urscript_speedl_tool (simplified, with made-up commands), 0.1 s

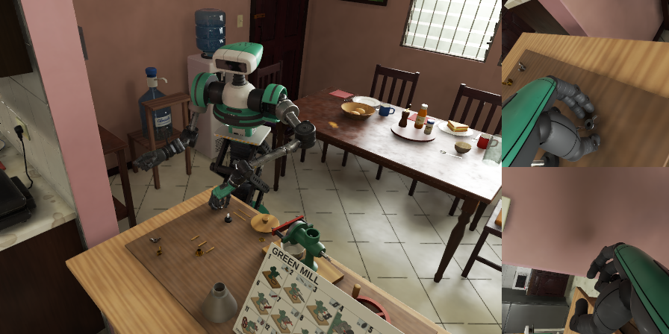R -459 845 1376, -16 -11 -98, -92 36 11, 19, tips 17 23 106, 17 70 107, 6 44 74, -10 40 66, -22 39 59. L -100 1002 1293, 1 100 0, 97 -1 24, 30, tips 15 -24 124, 25 -70 126, 6 -70 125, -10 -40 66, -22 -39 60. Base. Camera 1026, 2 52 85, 100 -4 0

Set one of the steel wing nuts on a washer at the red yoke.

right: speedl(in_tool([0.000, 0.000, 0.000, 0.00, 0.00, 0.00]), a=5)
right: rq_move(206)
right: set_thumb([0.000, 0.000, 0.000])
right: set_index([0.000, 0.000, 0.000])
right: set_middle([0.000, 0.000, 0.000])
right: set_ring([0.000, 0.000, 0.000])
right: set_little([0.000, 0.000, 0.000])
left: speedl(in_tool([0.000, 0.000, 0.000, 0.00, 0.00, 0.00]), a=5)
left: rq_move(173)
left: set_thumb([0.000, 0.000, 0.000])
left: set_index([0.000, 0.000, 0.000])
left: set_middle([0.000, 0.000, 0.000])
left: set_ring([0.000, 0.000, 0.000])
left: set_little([0.000, 0.000, 0.000])
set_base([0.000, 0.000, 0.00])
